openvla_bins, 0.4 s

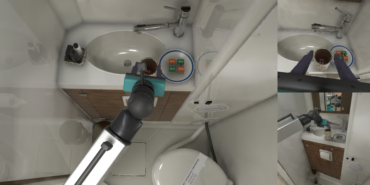R 34 -93 894, 11 -48 87, 99 14 -4, 70. Camera 999, 0 -29 -96

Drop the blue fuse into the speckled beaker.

122 151 102 127 128 126 140
